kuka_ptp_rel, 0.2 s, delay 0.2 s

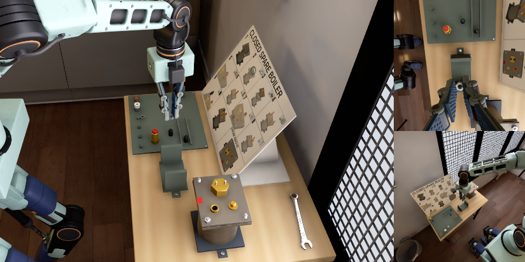R joints 42 42 74 105 -44 68 -61, 483 87 1007, 0 1 -100, 95 31 1, 12. Torso joints 360. Base. Camera 458 -718 1735, 8 71 -70, 100 -7 5

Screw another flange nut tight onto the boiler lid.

PTP_REL {A1 1.69, A2 2.76, A3 0.07, A4 -5.95, A5 -1.63, A6 4.07, A7 -13.18}
GRIP(0.0)
